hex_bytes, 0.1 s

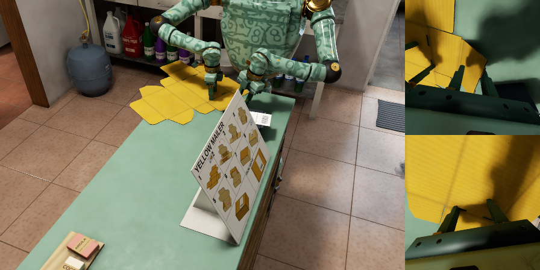R 59 935 1394, 5 100 -2, 24 0 97, 64. L 184 902 1295, -28 96 1, 62 20 -76, 36. Base. Camera 950, 1 65 76, 100 -1 0

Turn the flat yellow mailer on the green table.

8008008008008008006A67F47947C28487FE7F0AC3800800800
